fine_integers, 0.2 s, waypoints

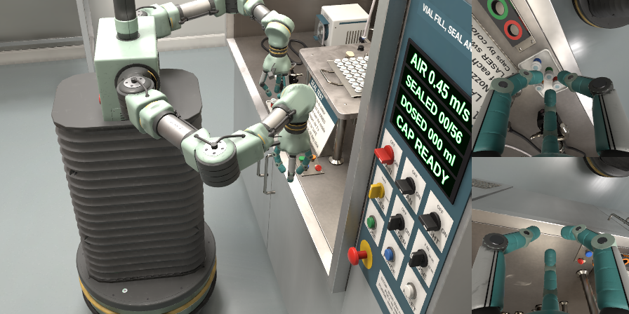R 450 -373 124, 0 0 -100, 26 97 0, 34, tips 0 -25 147, 22 13 147, -22 12 147. L 499 85 99, 0 0 -100, -100 -9 0, 24, tips 0 20 147, 17 -10 147, -17 -10 147. Base. Camera 122 -1499 1093, 12 78 -62, 99 -14 1
44954,-37294,12415,4072,31127,20,3380,0,-2467,14694,2161,1257,14680,-2176,1236,14667,49911,8476,9934,23154,-21231,-49,2374,0,1984,14688,1718,-1003,14681,-1714,-1006,14680,0,0,0

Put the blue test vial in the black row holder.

44922,-37168,12533,4199,31116,13,3368,0,-2464,14699,2194,1272,14691,-2124,1271,14690,49843,8598,9966,23144,-21227,-18,2387,0,1972,14686,1743,-1031,14694,-1740,-1034,14693,2312,-2527,447
